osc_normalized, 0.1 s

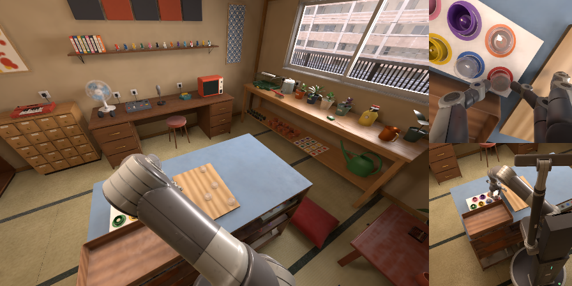R 582 295 69, 1 -1 -100, 57 -82 2, 39, tips 0 -32 176, 30 112 167, 0 30 178, -30 108 169. Base. Camera 24 135 854, 77 -20 -61, -25 -97 0

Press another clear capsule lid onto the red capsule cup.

[0.000, 0.001, -0.007, 0.000, 0.000, 0.000, 0.68, 0.000, 0.000, 0.000, 0.000, 0.000, 0.000, 0.000, 0.000, 0.000, 0.000, 0.000, 0.000, 0.000, 0.000, 0.000]
